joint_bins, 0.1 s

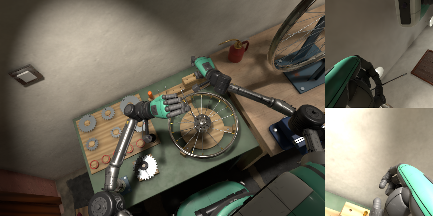R joints 61 37 -61 88 18 -50 65, 683 -144 202, 45 14 -88, 89 -10 44, 11, tips 17 29 106, 17 65 108, 7 43 74, -9 41 66, -22 39 59. L joints 77 39 -72 85 18 76 57, 417 1 464, -21 -98 -2, 45 -8 -89, 0, tips 17 -39 106, 20 -52 108, 6 -44 64, -10 -42 58, -22 -41 52. Torso joints 330. Base. Camera 138 137 1181, 40 -6 -91, -40 -91 -11

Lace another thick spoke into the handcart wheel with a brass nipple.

135 114 127 106 137 111 123 29 128 128 128 128 128 128 128 128 128 128 128 128 128 128 128 128 128 128 128 128 128 128 0 128 128 128 128 128 128 128 128 128 128 128 128 128 128 128 128 128 128 128
